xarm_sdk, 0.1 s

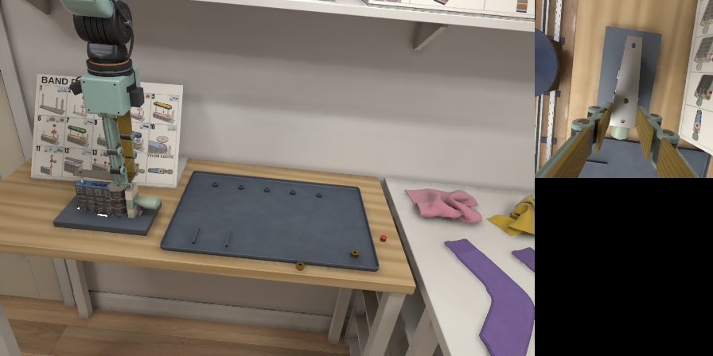R 698 -37 145, 0 0 -100, 100 0 0, 41. Base. Camera -104 -395 644, 86 1 -52, 6 -100 8
arm.set_servo_cartesian([697.8, -37.2, 144.7, 180.0, 0.2, 89.9])
arm.set_gripper_position(198)
base.move(0.0, 0.0, 0.0)

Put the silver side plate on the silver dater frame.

arm.set_servo_cartesian([697.8, -37.2, 142.7, 180.0, 0.2, 90.0])
arm.set_gripper_position(151)
